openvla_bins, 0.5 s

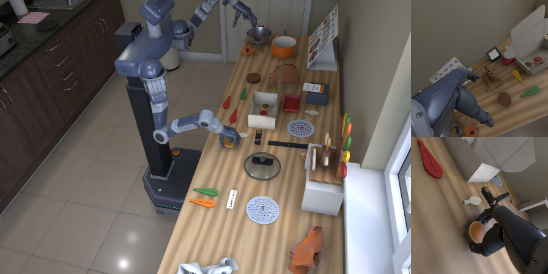R 129 36 1775, 11 77 63, 96 -23 13, 47, tips 15 13 124, 24 76 125, 6 75 125, -10 40 62, -21 39 56. L 221 -637 1933, 8 72 69, -96 -12 23, 96, tips 15 12 123, 24 -105 124, 6 -106 125, -10 -40 66, -22 -39 60. Base. Camera 1279, -8 -72 -69

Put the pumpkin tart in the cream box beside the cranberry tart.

129 114 117 128 128 128 79 128 130 128 128 128 128 128 128 128 128 129 126 127 129 125 128 128 128 128 128 128 255 128 128 128 128 128 128 128 128 128 128 128 128 128 128 128 128 128 128
